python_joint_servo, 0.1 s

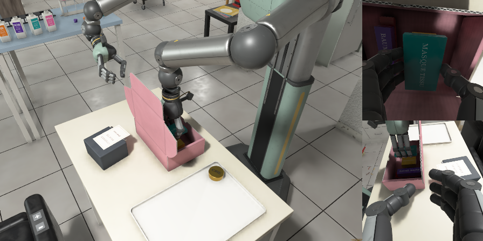R joints 81 15 -110 29 -58 74 104, 651 -80 220, -22 84 -50, 97 25 0, 21, tips 0 -21 145, 23 19 146, 0 19 146, -23 19 146. L joints 83 31 -108 95 -69 -8 78, 510 161 98, 0 0 -100, -26 97 0, 53, tips 0 36 145, 23 -36 146, 0 -36 146, -23 -35 147. Torso joints 847. Base. Camera 735 884 805, -26 -71 -66, -94 34 0
right.servo_j([1.409, 0.257, -1.924, 0.511, -1.005, 1.296, 1.821])
right.gripper.move(0.021)
right.move_thumb(0.000, -0.021, 0.145)
right.move_index(0.023, 0.019, 0.146)
right.move_middle(0.000, 0.019, 0.146)
right.move_ring(-0.023, 0.019, 0.146)
left.servo_j([1.451, 0.544, -1.885, 1.653, -1.202, -0.142, 1.359])
left.gripper.move(0.053)
left.move_thumb(0.000, 0.036, 0.145)
left.move_index(0.023, -0.036, 0.146)
left.move_middle(0.000, -0.036, 0.146)
left.move_ring(-0.023, -0.035, 0.147)
torso.move(0.847)
base.move(0.000, 0.000, 0.000)

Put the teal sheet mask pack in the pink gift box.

right.gripper.move(0.022)
right.move_thumb(0.000, -0.020, 0.144)
right.move_index(0.023, 0.019, 0.147)
right.move_middle(0.000, 0.019, 0.147)
right.move_ring(-0.023, 0.019, 0.147)
left.servo_j([1.394, 0.528, -1.904, 1.595, -1.150, -0.173, 1.316])
left.gripper.move(0.039)
left.move_thumb(0.000, 0.027, 0.143)
left.move_index(0.023, -0.031, 0.146)
left.move_middle(0.000, -0.032, 0.146)
left.move_ring(-0.023, -0.030, 0.146)
